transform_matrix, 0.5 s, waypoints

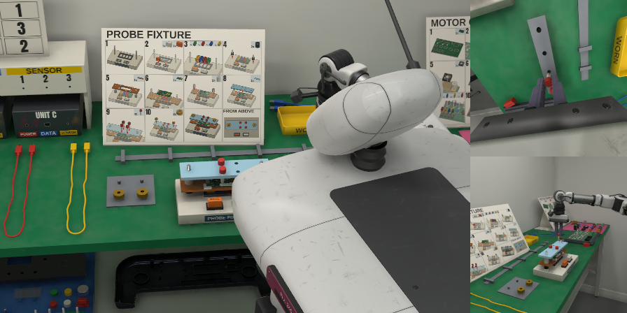R 717 -255 86, 0 0 -100, 97 -26 0, 15. Camera -642 568 1205, 74 -32 -60, -37 -93 3
matrix: 0.256 0.967 -0.001 0.717 0.967 -0.256 0.002 -0.255 0.002 -0.002 -1.000 0.086; gripper: 0.015

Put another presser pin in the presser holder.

matrix: 0.255 0.967 -0.001 0.719 0.967 -0.255 0.004 -0.254 0.003 -0.002 -1.000 0.081; gripper: 0.011
